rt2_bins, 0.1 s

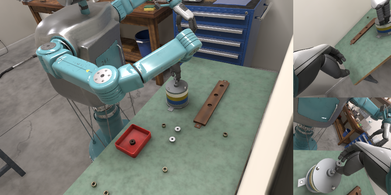R 502 -44 109, 0 1 -100, -54 84 1, 24, tips 15 27 124, 24 66 125, 7 67 125. L 471 231 169, 0 0 -100, -97 25 0, 30, tips 15 -24 125, 23 -70 126, 6 -69 125. Base. Camera 722 -700 606, -38 66 -65, 91 39 -14

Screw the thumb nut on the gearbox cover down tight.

0 128 128 126 128 128 129 212 128 128 128 128 128 128 128 128 128 128 128 128 128 128 128 174 128 128 128 128 128 128 128 128 128 128 128 128
